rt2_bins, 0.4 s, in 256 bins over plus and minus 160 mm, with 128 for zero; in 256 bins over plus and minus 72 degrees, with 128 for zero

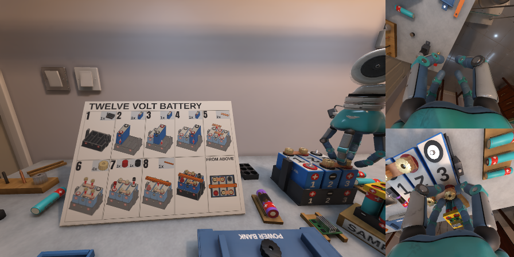R 312 -506 124, 0 0 -100, -99 -13 0, 30, tips 0 -22 123, 22 0 123, 0 22 123, -22 0 123. L 348 300 284, 0 0 -100, -62 -79 0, 31, tips 0 23 123, 23 0 123, 0 -22 123, -23 0 123. Base. Head -20 14. Camera 164 -32 281, 91 -33 -25, -34 -94 0

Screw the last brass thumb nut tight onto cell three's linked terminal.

0 128 128 127 128 128 128 193 128 128 128 128 128 128 128 128 128 128 128 128 128 128 128 128 128 128 191 128 128 128 128 128 128 128 128 128 128 128 128 128 128 128 128 128
